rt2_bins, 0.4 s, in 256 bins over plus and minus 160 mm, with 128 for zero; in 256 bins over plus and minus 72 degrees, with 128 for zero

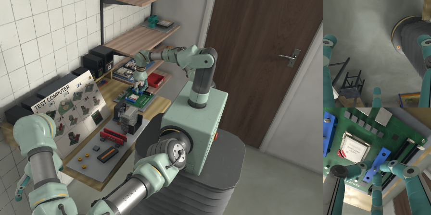R 499 -542 48, 0 5 -100, -3 -100 -5, 16, tips 0 -19 147, 12 7 145, -13 7 145. L 329 427 307, 0 0 -100, 30 -95 0, 142, tips 0 82 147, 71 -41 147, -71 -41 147. Base. Camera -89 765 1011, 24 -76 -60, -92 -38 12

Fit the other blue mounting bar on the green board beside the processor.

0 128 129 121 128 128 128 254 128 128 128 128 128 128 128 128 128 128 128 128 128 128 128 0 128 128 128 128 128 128 128 128 128 128 128 128
